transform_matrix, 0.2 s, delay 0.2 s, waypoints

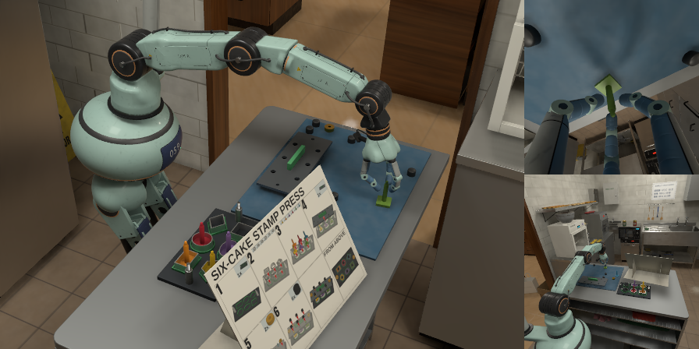R 745 -125 71, 25 -4 -97, 90 38 22, 26, tips 0 -21 146, 18 11 146, -19 11 147. Base. Camera 859 -1611 1211, -23 76 -61, 95 30 2
matrix: -0.358 0.900 0.250 0.745 0.925 0.379 -0.040 -0.125 -0.131 0.217 -0.967 0.071; gripper: 0.026; thumb: 0.000 -0.021 0.146; index: 0.018 0.011 0.146; middle: -0.019 0.011 0.147
base: 0.000 0.000 0.000

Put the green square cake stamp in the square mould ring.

matrix: -0.354 0.903 0.242 0.745 0.926 0.375 -0.048 -0.125 -0.134 0.207 -0.969 0.065; gripper: 0.028; index: 0.019 0.011 0.146; middle: -0.019 0.011 0.146
